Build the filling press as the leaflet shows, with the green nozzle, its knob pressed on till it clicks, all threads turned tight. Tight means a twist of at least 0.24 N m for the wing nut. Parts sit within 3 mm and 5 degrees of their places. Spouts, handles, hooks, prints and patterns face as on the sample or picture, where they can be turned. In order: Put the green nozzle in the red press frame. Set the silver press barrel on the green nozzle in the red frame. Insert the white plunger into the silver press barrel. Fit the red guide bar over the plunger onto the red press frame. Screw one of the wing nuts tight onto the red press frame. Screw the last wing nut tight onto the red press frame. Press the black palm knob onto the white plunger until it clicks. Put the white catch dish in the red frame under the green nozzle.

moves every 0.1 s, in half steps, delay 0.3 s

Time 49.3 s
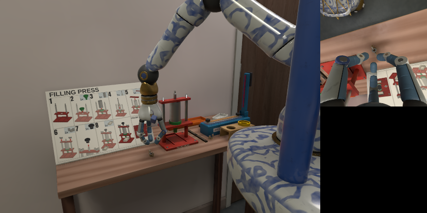C515 R490586446500600500406500533023t500478646i516510645m485509645e542465422

R500502500
R500518500500502500500
R499536498500504500500
R499544498500504500500
R502546499500504500500
R502538499
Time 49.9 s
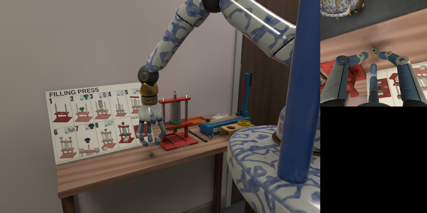C515 R490589445500600500406500534029t500477646i520511647m481511647e540467423

R500524500
R500512500
hold
hold
Rt500504500i496498500m504498500
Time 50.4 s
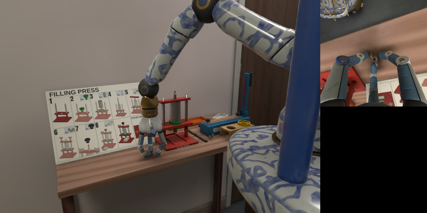C515 R490598445500600500407500536029t500477646i520511647m481511647e537473424

hold
Rt500504500m504498500
Rt500504500i496498500m504498500
Rt500504500i496498500m504498500
Rt500504500i496498500m504498500
Rt500504500i496498500m504498500
